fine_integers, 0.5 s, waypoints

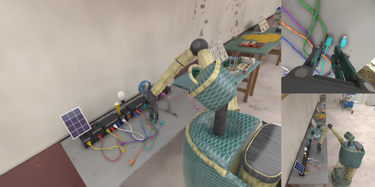R 634 -150 65, 0 -1 -100, -94 -33 0, 31. Base. Camera -154 532 976, 68 -51 -52, -66 -74 -14
63378,-14970,6525,25604,-18087,72,3083,0,0,0

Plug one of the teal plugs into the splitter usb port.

63827,-14834,2370,25513,-18193,53,3083,2,0,3
